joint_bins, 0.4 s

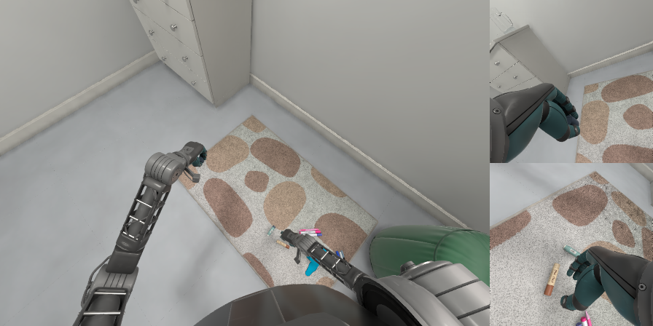R joints -32 22 -26 73 12 -22 -10, 67 -243 96, -34 -19 -92, 77 51 -39, 40, tips 15 19 125, 24 74 126, 6 75 125, -10 40 66. L joints 19 26 -33 115 26 -76 13, 503 92 546, 3 -1 -100, -87 50 -3, 12, tips 16 -32 125, 24 -58 126, 7 -61 125, -10 -43 56. Torso joints 22. Base. Head -15 69. Camera 214 -14 1160, 35 -9 -93, -26 -97 0

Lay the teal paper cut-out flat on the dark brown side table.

114 138 137 133 121 94 139 109 128 128 128 128 128 128 128 128 128 128 128 128 128 128 128 128 128 127 128 0 128 128 128 128 128 128 128 128 128 128 128 128 127 128 128 128 128 128
